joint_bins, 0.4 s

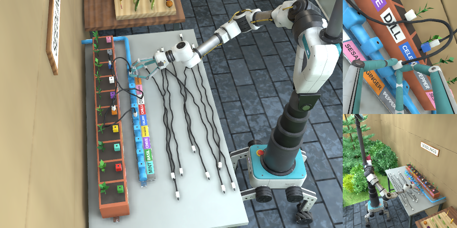R joints 38 44 -61 84 -20 -23 143, 804 -235 864, 92 19 -35, 34 -83 45, 10, tips 0 -12 197, -7 8 193, -11 5 198. Torso joints 359. Base. Camera 602 1166 2294, 0 -62 -78, -100 0 0

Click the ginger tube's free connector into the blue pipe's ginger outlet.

128 128 128 129 128 128 128 9 128 101 140 147 149 143 93 146 148 128 128 128 128
